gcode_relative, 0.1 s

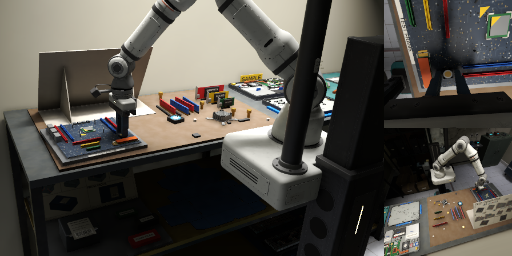R 429 414 903, 0 0 -100, 100 6 0, 27. Base. Camera -696 832 1430, 78 -48 -39, -50 -86 6

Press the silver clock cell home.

G4 P0
